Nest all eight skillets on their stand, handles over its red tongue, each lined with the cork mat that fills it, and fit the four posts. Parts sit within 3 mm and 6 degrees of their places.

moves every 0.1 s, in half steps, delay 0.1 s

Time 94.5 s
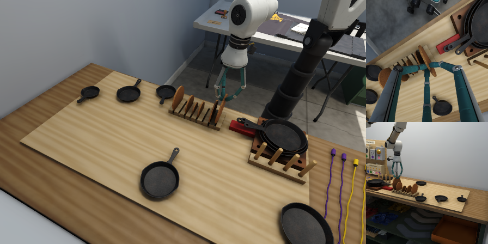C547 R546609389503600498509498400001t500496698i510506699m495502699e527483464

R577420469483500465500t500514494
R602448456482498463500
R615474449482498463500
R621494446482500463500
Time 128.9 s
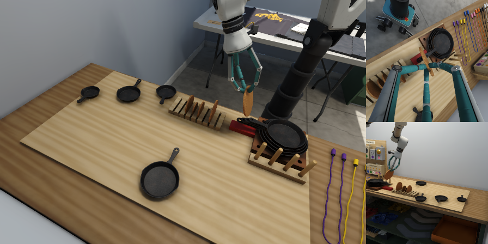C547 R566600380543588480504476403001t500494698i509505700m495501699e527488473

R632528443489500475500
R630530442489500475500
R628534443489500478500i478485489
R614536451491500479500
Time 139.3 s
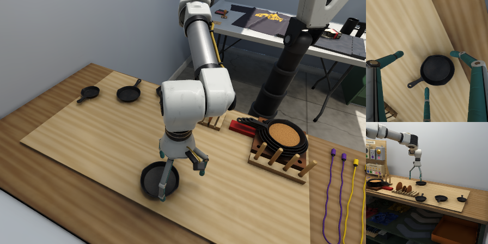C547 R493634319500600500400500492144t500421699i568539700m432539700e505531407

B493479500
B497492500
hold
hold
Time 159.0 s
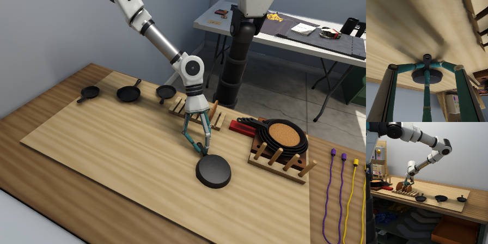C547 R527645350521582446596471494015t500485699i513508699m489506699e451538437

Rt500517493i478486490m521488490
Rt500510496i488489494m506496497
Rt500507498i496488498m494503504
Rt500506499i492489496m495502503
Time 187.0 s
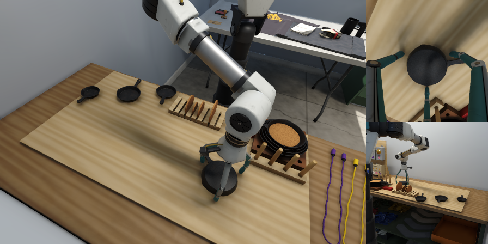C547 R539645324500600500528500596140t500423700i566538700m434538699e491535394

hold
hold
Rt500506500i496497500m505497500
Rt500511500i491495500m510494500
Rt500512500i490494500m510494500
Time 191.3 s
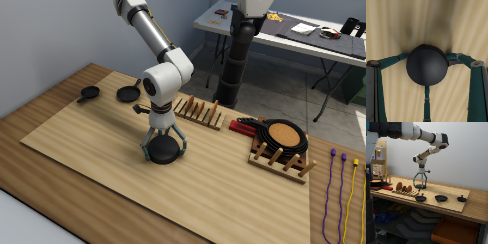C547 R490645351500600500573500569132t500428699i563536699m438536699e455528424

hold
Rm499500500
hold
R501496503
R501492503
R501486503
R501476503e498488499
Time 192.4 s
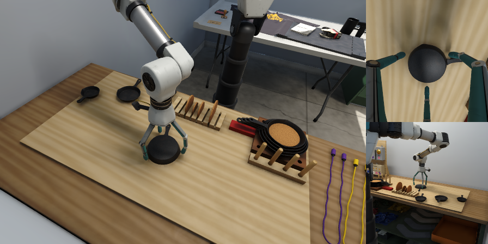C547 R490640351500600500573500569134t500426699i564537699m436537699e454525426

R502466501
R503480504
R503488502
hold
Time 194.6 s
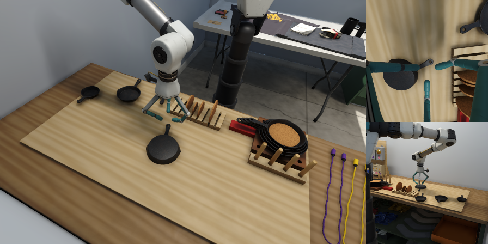C547 R493639378499600500589501545043t500473668i525514668m476514668e445522442

R504532514t500505498i494497498m506497498
R501516507500506500500t500501500i499499500m501500500
Rt500499501m499501501
Rt500498501m498501501
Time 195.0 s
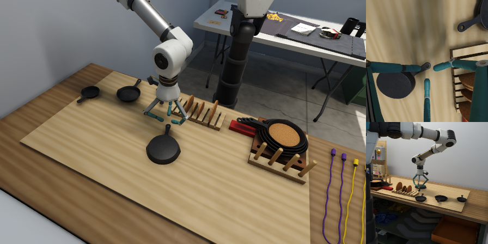C547 R493644380499600500591501541036t500476667i521512667m478513667e445523442

R503498502
hold
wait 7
R503514502
R503530502498500499500
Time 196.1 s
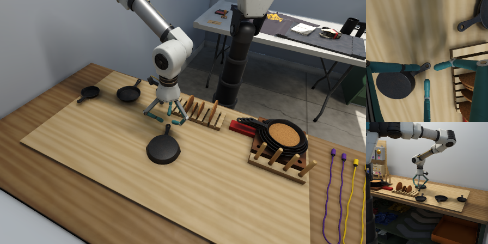C547 R493645380499600500591501541038t500475667i522512667m478513667e445523441

R503544502
R503548502
R501542503
R503532504
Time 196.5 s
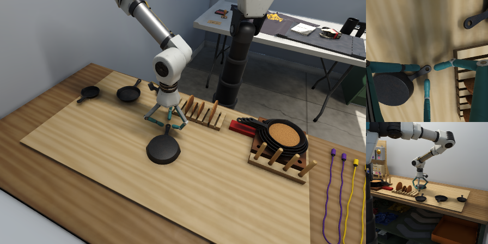C547 R493652380500600500591500541038t500475667i522512667m478513667e447526439

hold
hold
hold
Rt500502500i498499500m502498500
Rt500504500i496498500m504497500
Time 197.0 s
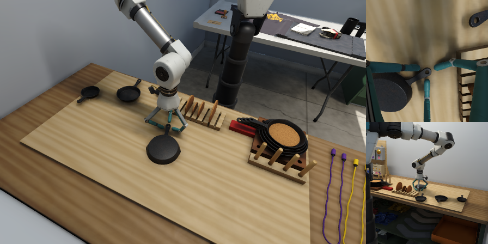C547 R493654380500600500591501541037t500475667i522512667m478513667e447527438

Rt500504500i496498500m504498500
Rt500504500i496498500m504498500
Rt500504501i496498500m504498500
Rt500504501i496498500m504498500
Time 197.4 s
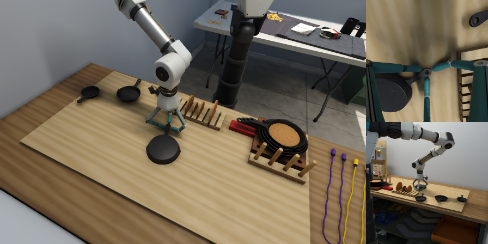C547 R493654380500600500591500541026t500480667i517510667m483510667e447527438

Rt500504501i496498500m504498500
Rt500501500i496497500m504498500
Ri499499500m501499500
Rt500503498i497498497m503498497
Rt500506497i494497496m506497496
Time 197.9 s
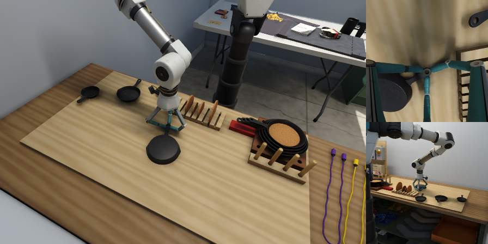C547 R493654380500600500591500541018t500484666i513508666m487508667e447527438

hold
Rm506496497
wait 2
R502492501503500499500
R502484501505500498500
R501478498508500498500e502488492
R501474498508500498500t500503499i496497499m505497497
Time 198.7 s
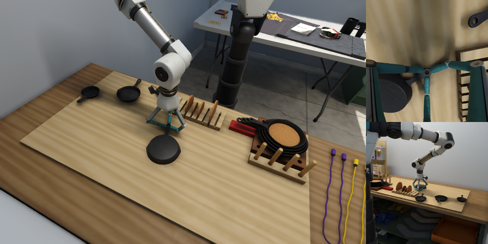C547 R493653380500600502591499541018t500485666i513508666m487508667e447526438

R501474498510500499500
R502476501509500500500i497498499
R503474499509500500500
R502474501509500500500m505497496
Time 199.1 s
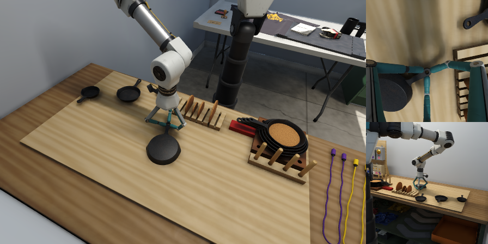C547 R493650380501600507591496540017t500485666i513508667m487508668e448525436

Rt500503498i496497498m506496495
Rt500504498i495497498m507496495
Rt500503499
Rm507496495
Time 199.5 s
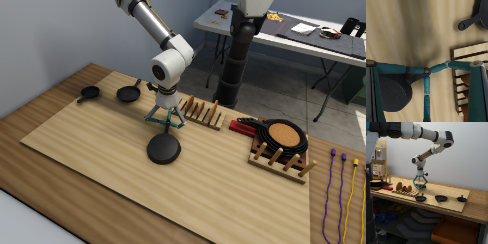C547 R493647380501599510591495540017t500486666i513507667m487508668e448524436

hold
hold
R503496511
R504496521500502500500
R504496530500504500500
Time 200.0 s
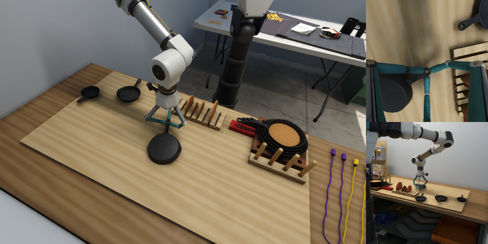C547 R493647380501599510591495540016t500486666i513507667m487508668e448524436

R504496534
R502496533498504499500
R503496531499504497500t500502500i494499498m507496494
R503496531499506497500
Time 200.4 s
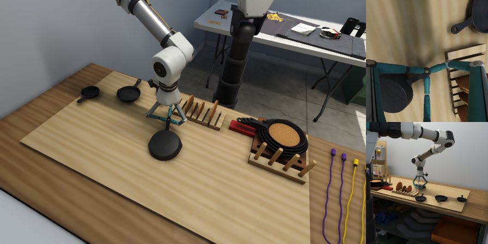C547 R494647385501599510592495538016t500486666i513507667m487508668e446523439

R505496532
R505496532500504500500
R505498532500504500500
R505498532500504500500
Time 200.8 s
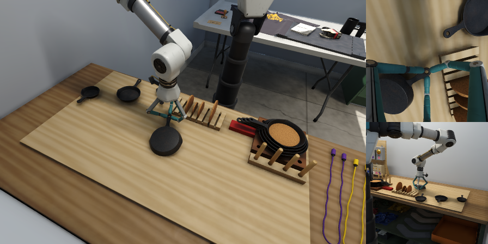C547 R494647390502599510593494536016t500486666i512507667m487508668e445523442

R503496531500506500500
R503496531
R504496534500506500500
R505498532
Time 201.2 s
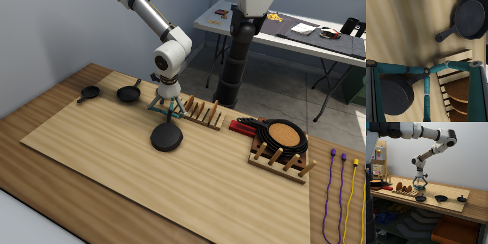C547 R495647395502599510594494533016t500486666i512507667m487508668e444522445

R506496531498504499500t500501500i495500498m508495493
R504496523
hold
hold
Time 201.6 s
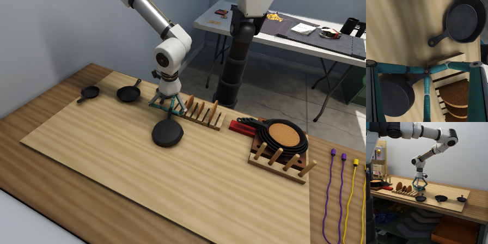C547 R495647399502599510595494532016t500486666i511508667m487508668e443521447

hold
hold
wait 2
R503500502i497498498
R503502502
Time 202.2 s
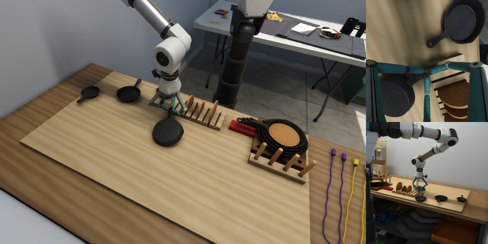C547 R495647399503599510595494532016t500486666i511508667m487508667e443521447

R503504502
R503506504
R503506504
hold
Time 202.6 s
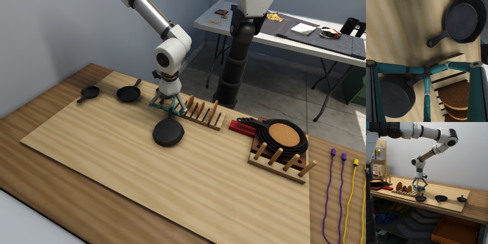C547 R495648399502600510595495532016t500486665i511509666m487508667e443521447

hold
hold
R502504505502500501500t500500501i498498500m504498497
Rt500500501i500500501m500499500
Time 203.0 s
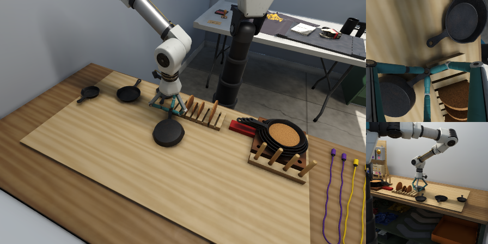C547 R495648399502600510595495532016t500486665i511509666m487508667e444522446

Rt500499500i501500500m499500500
Rt500497501i502501500m498501500
Rt500496501i503501500m498501499
Rt500495502i503502500m497501500
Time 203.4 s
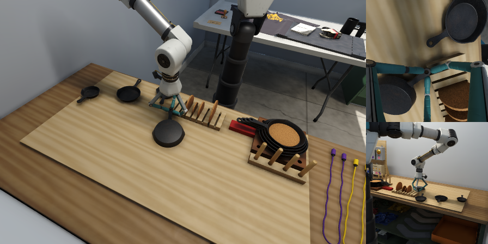C547 R495648399502599510595495532021t500483665i514510667m485510668e444522446

Rt500489503i507503500m493503500
Rt500491502i507503500
Rt500496502
Rt500500501i502500501
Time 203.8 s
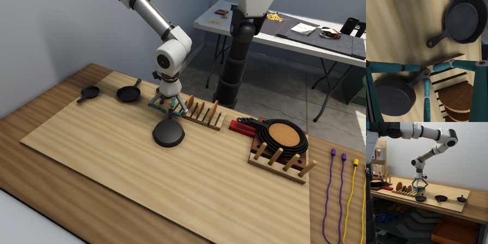C547 R495649399502599510595495532037t500474667i521513667m479512668e444522446

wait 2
R502494501
R502488501
R502478501
R501470503
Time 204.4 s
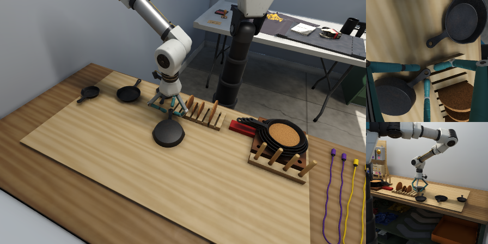C547 R495648399502599510595495532037t500475668i521512668m478513668e443521446

R503460504
R501456503
R501460503
R502468501
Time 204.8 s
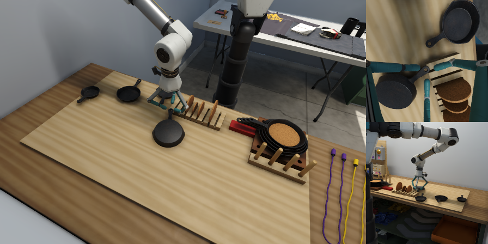C547 R495642399502599510595495532037t500475668i521512668m478513668e442519449

hold
hold
hold
hold
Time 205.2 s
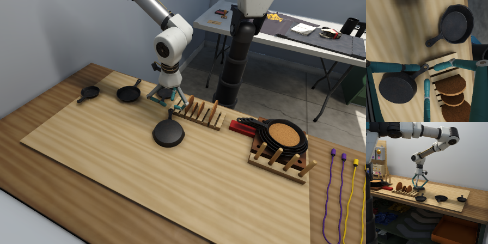C547 R495639399502599510595495532037t500475668i521512668m478513668e442519450

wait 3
R503480504
R503462504
R503442504
R501434503
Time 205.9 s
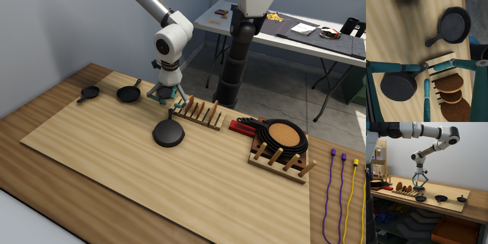C547 R495635399502599510595495532037t500475668i521512668m478513668e442517452

R502442501
R502456501
R503474504
hold
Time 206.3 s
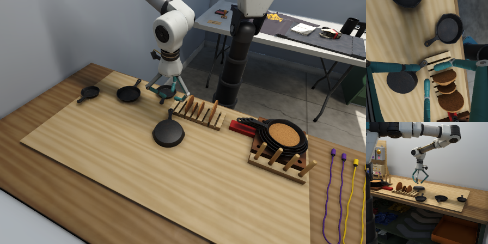C547 R495627399502599510595495532037t500475668i521512668m478513668e441515455

hold
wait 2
Rt500496503i504502503m497502503
Rt500473517i522513516m478512516
Rt500437522i553531522m447531522
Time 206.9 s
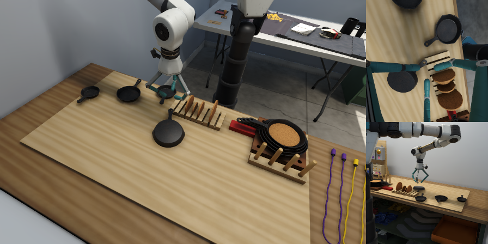C547 R495627399502599510595495532043t500471671i524514670m476514670e441515455

Rt500418510i569540511m431540511
Rt500435496i558533497m442533497
Ri532518491m468518491
Rt500490496i512507495m488507495
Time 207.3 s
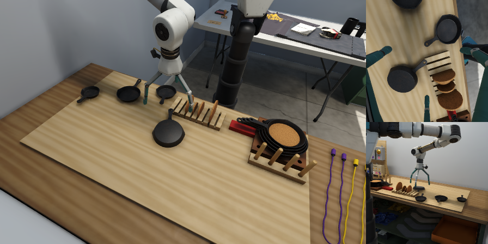C547 R495627399502599510595495532175t500380685i601558685m399558685e441515455

Rt500498499
hold
Rt500507502i494496503m506496503
Rt500513507i489493508m511494508
Rt500513508i489494508m511494508
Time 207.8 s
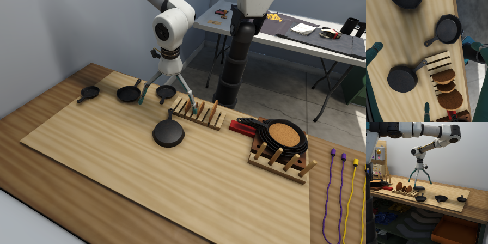C547 R495627399502599510595495532175t500383686i602558686m398559686e441515455

Rt500512508i490495508m510494508
R502496501t500512508i489494508m511494508
Rt500511507i489494508m510494508
Rt500511505i490494506m510494506
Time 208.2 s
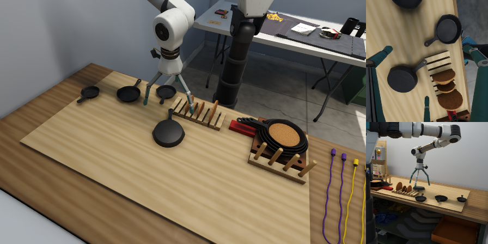C547 R495627399502599510595495532175t500398696i590552695m410552695e441515455

Rt500512502i490494503m511494503
Rt500511501i490494501m511494501
Rt500512500i490494500m510494500
Rt500512500i490494500m510494500
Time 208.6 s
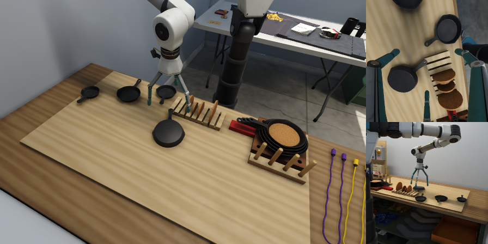C547 R495627399502599510595495532161t500413700i576544700m425544700e441515455

Rt500511500i490494500m510494500
Rt500511500i490494500m510494500
Rt500511500i490494500m510494500
Rt500511500i490494500m510494500
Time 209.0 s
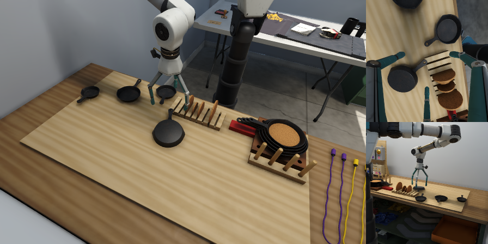C547 R495627399502599510595495532130t500429700i562536700m438536700e441515455

Rt500511500i490494500m510494500
Rt500511500i490494500m510494500
Rt500511500i490494500m510494500
Rt500512500i490494500m510494500
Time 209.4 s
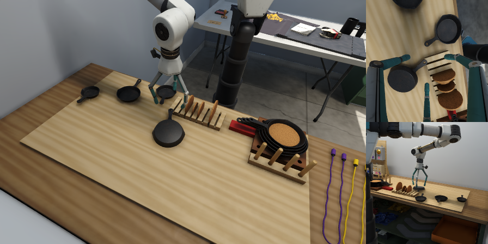C547 R495627399502599510595495532100t500444700i549528699m451528700e441515455

Rt500512500i490494500m510494500
Rt500512500i489494500m510494500
Rt500512500i489494500m511494500
Rt500512500i489494500m511494500
